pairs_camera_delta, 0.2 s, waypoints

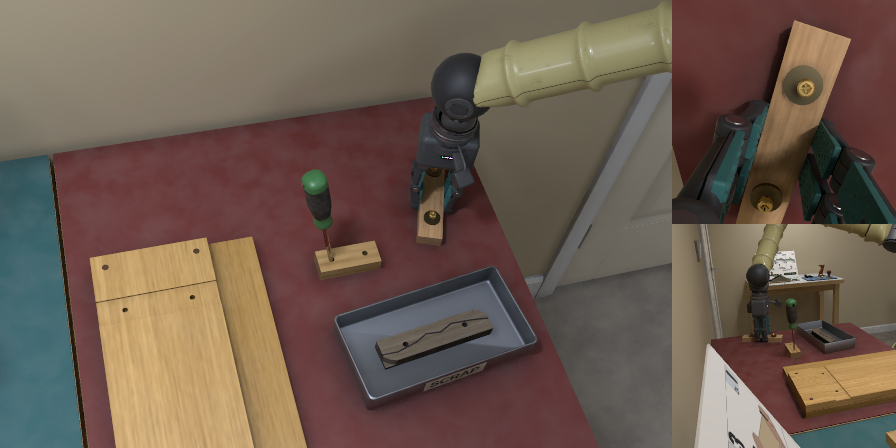R 147 -50 1355, -9 56 82, -99 -13 -2, 36. Base. Camera 1099, 8 -57 -82

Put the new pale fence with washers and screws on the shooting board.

position x=+0 y=-3 z=-4 rotation rx=+0.0 ry=+0.0 rz=+0.0 grip=-8 | base forward=+0 left=+0 turn_left=+0.0
